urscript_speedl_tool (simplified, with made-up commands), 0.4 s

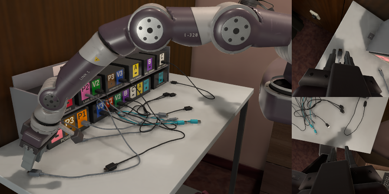R 354 197 1133, -28 96 5, 20 1 98, 29. L -303 444 635, -41 91 10, 22 -1 97, 29. Base. Camera 490, 0 38 93, 100 -1 0

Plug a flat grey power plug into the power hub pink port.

right: speedl(in_tool([-0.001, 0.001, 0.000, 0.00, 0.00, 0.00]), a=5)
right: rq_move(176)
left: speedl(in_tool([-0.009, 0.004, 0.003, 0.01, 0.00, -0.03]), a=5)
left: rq_move(176)
set_base([0.000, 0.000, 0.000])
